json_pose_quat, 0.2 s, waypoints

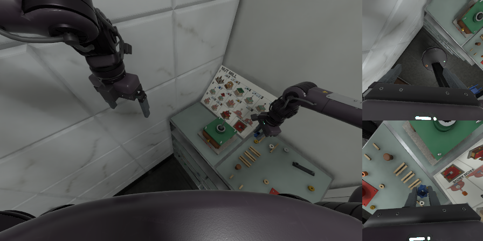R 432 -422 161, 1 0 -100, 100 0 1, 27. L 395 148 440, -1 0 -100, -34 -94 0, 110. Base. Camera 128 -5 743, 57 -2 -82, -4 -100 0
{"right": {"position": [0.432, -0.422, 0.161], "rotation": [0.003, 0.706, 0.708, 0.001], "gripper": 0.027}, "left": {"position": [0.395, 0.148, 0.440], "rotation": [0.001, -0.985, 0.172, 0.003], "gripper": 0.110}, "base": [0.000, 0.000, 0.000]}

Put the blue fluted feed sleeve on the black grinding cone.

{"right": {"position": [0.454, -0.373, 0.191], "rotation": [-0.001, 0.725, 0.689, -0.002], "gripper": 0.000}, "left": {"position": [0.393, 0.147, 0.440], "rotation": [0.001, -0.986, 0.168, 0.001]}, "base": [0.001, 0.000, 0.000]}
